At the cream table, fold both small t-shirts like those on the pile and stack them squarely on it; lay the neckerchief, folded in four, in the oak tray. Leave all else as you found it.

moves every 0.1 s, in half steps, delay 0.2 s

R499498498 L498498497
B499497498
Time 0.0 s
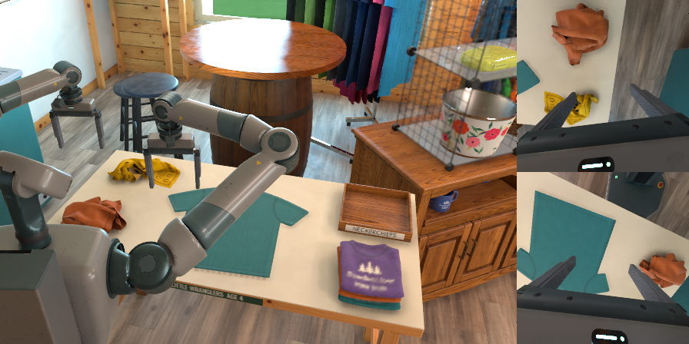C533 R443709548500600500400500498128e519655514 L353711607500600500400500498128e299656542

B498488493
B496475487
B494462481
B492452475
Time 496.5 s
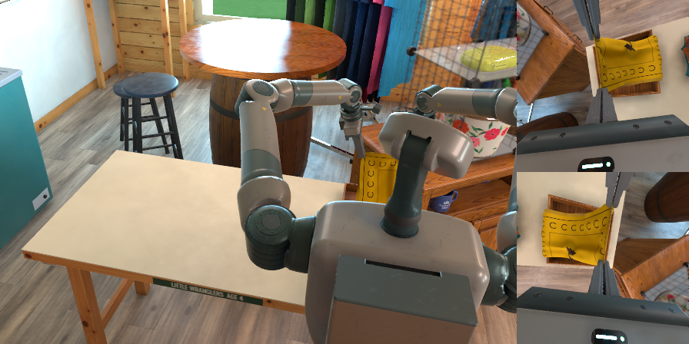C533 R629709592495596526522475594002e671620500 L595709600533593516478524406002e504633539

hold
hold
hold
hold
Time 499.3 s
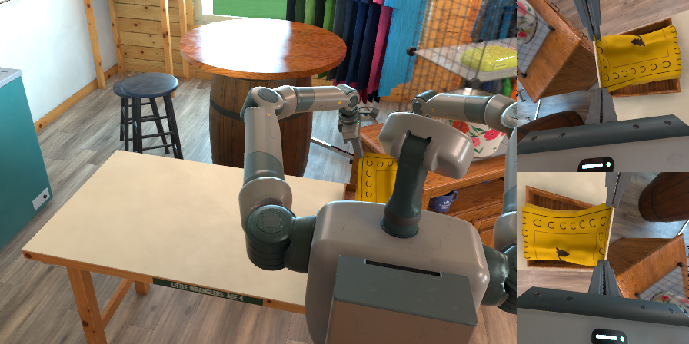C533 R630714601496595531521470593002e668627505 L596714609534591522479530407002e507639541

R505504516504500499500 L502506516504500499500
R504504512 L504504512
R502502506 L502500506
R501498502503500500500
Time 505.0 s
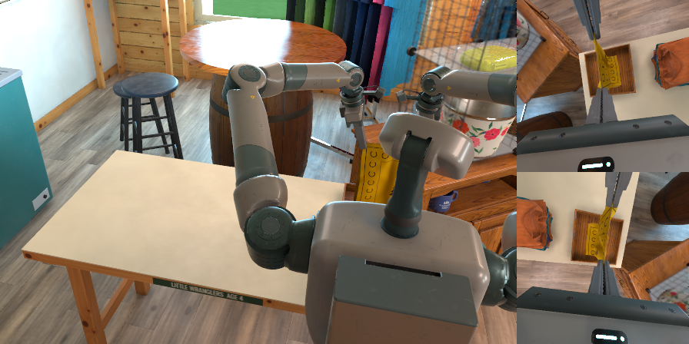C533 R625690575493598520522482596002e677610492 L591690583532594511479518404002e495620533

hold
hold
hold
hold
hold
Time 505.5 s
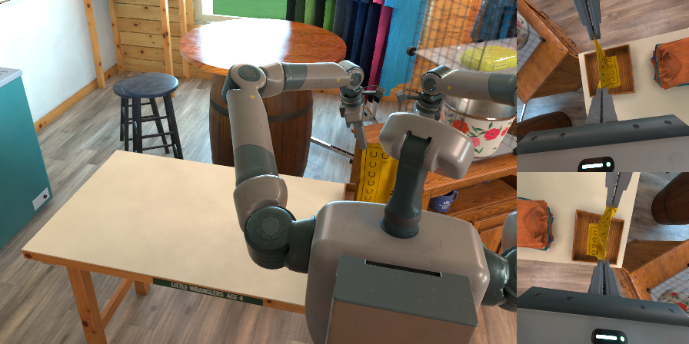C533 R625690575493598519522483596002e677609492 L591690583532594511479518404002e495620533

R498494494 L498494494498502501500
R497490490497500500500 L497488490
R497484482 L497482482496502501500
R496482478496500501500 L496480478494500502500
R496482475496500501500 L493480475494500502500
R495484474494500502500 L495484474494500502500
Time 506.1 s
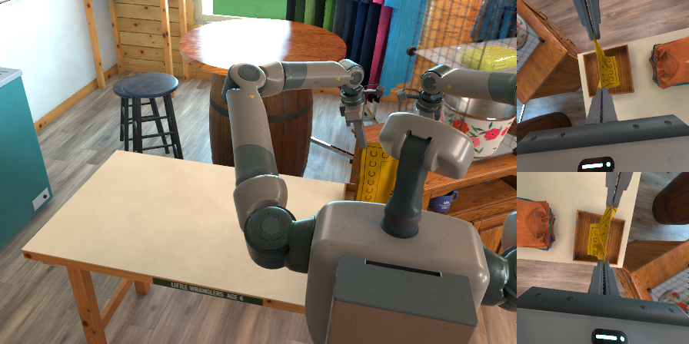C533 R624689574493598519522483596002e677609491 L591689582531594510478517404002e495619533

R495488471 L494488472494500502500
R494490469496502501500 L492490471
R494492469496502501500 L493492468496500501500
R494494469496500501500e499492496 L493492468496500501500e495492496
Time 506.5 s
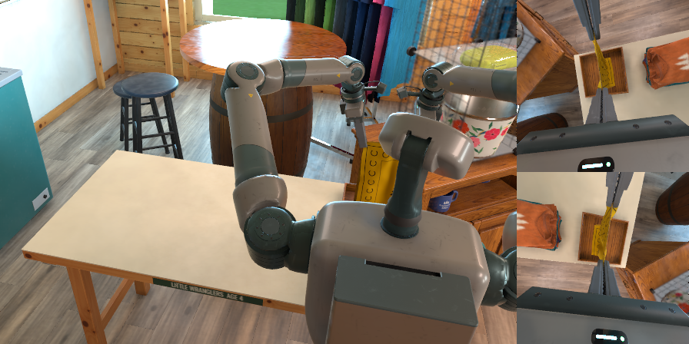C533 R623686570492598516522486597002e678607490 L590686578530595506478513403002e494618532

R494496472496500501500 L494496472e498494497
R496496478 L494496479496500501500
hold
R499496493 L498498494
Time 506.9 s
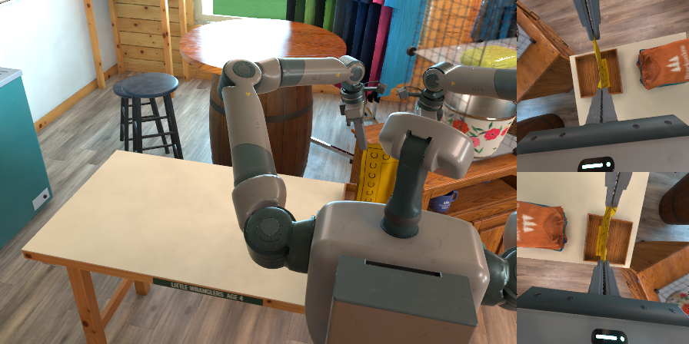C533 R622685565492599514522488597002e678605488 L589685573530595504478511403002e492616531

hold
hold
R500498497 L499498496
hold
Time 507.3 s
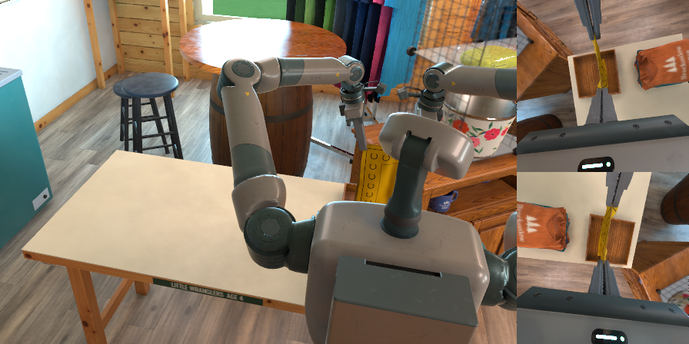C533 R622685564491599513523489597002e679604487 L588685571530595503478510403002e492616531

hold
hold
hold
hold
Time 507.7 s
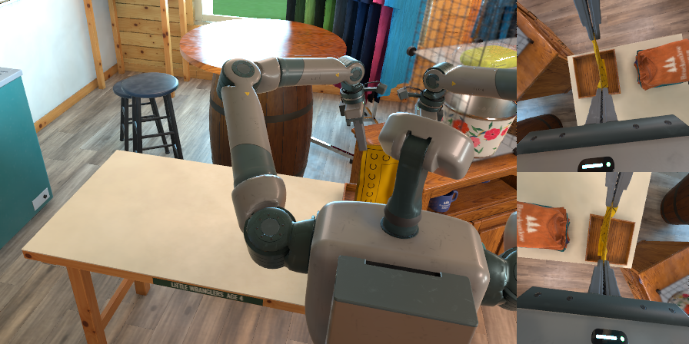C533 R622685564491599513523489597002e679604487 L588685571530595503478510403002e492616531

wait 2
R499496493 L498496494
R497492490 L497492490
R497488482500498500500 L497488482503500500500
R494486476 L494486476
R495488474 L494488472
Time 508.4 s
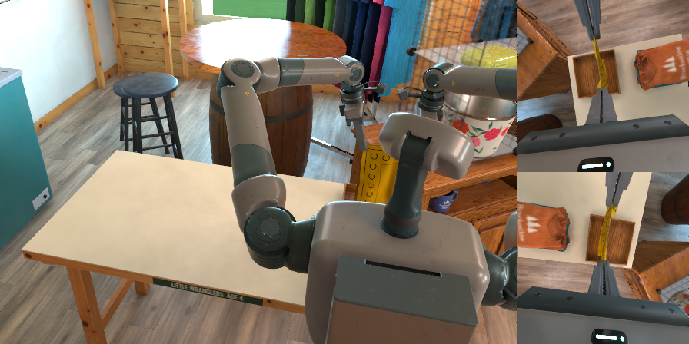C533 R622685563491599513523489597002e679604487 L588685571530595503478510403002e492615531

R495490471 L494490472
R495492471498500501500 L494492472
R494494472 L494494472
R496496475 L495496474
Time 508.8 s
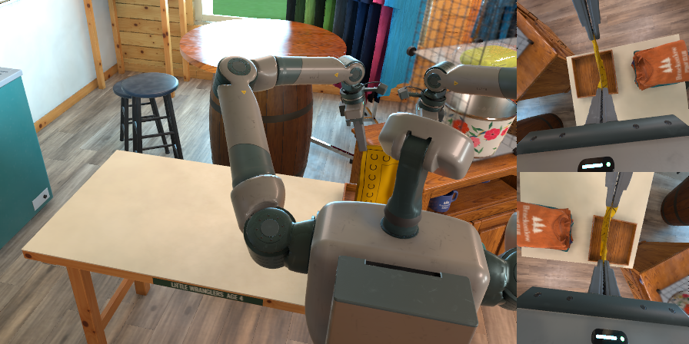C533 R621683559491599513522489597002e680602485 L587683567530595504478511403002e489613529

R497496480 L496498478
L497498487
R499498493
hold
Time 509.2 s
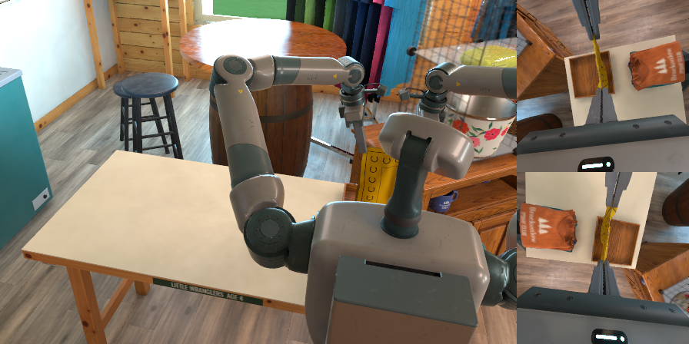C533 R620682555491599513522490597002e681601483 L586682563530595504478511403002e487612528

hold
hold
hold
hold
